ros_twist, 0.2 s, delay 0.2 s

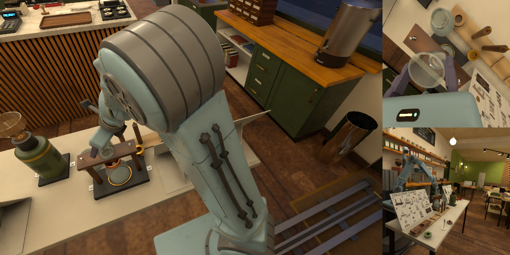R 480 267 223, 30 42 -86, 81 -58 0, 67. Base. Camera 13 154 696, 62 -26 -74, -38 -92 0

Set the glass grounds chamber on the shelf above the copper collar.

twist: {linear: {x: -0.006, y: -0.030, z: 0.077}, angular: {x: 0.00, y: 0.00, z: 0.00}}
gripper: {position: 0.067}
cmd_vel: {linear: {x: 0.000, y: 0.000}, angular: {z: 0.00}}
